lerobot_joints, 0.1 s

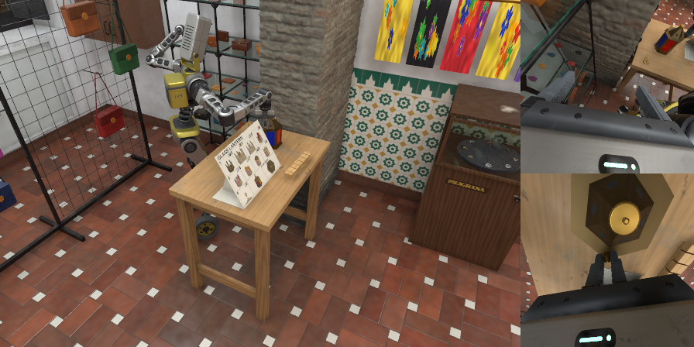R joints 63 81 -57 111 -91 97 -38, 371 -394 152, 0 0 -100, 92 -39 0, 14. L joints 95 133 -40 132 -35 81 -21, 205 335 406, 66 -41 -63, -58 -81 -9, 110. Torso joints 431. Base. Camera -317 -2187 1223, 28 76 -59, 94 -35 -1
{"right_j1.pos": 62.6, "right_j2.pos": 81.2, "right_j3.pos": -56.8, "right_j4.pos": 111.2, "right_j5.pos": -91.5, "right_j6.pos": 97.0, "right_j7.pos": -38.1, "right_grip.pos": 12, "left_j1.pos": 94.9, "left_j2.pos": 132.9, "left_j3.pos": -39.7, "left_j4.pos": 131.6, "left_j5.pos": -34.9, "left_j6.pos": 81.1, "left_j7.pos": -21.4, "left_grip.pos": 100, "t1.pos": 430.8, "forward.pos": 0.0, "left.pos": 0.0, "turn_left.pos": 0.0}

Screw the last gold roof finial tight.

{"right_j1.pos": 61.9, "right_j2.pos": 81.2, "right_j3.pos": -56.0, "right_j4.pos": 111.2, "right_j5.pos": -91.6, "right_j6.pos": 97.1, "right_j7.pos": -12.0, "right_grip.pos": 0, "left_j1.pos": 94.9, "left_j2.pos": 132.9, "left_j3.pos": -39.7, "left_j4.pos": 131.6, "left_j5.pos": -34.9, "left_j6.pos": 81.1, "left_j7.pos": -21.4, "left_grip.pos": 100, "t1.pos": 430.8, "forward.pos": 0.0, "left.pos": 0.0, "turn_left.pos": 0.0}
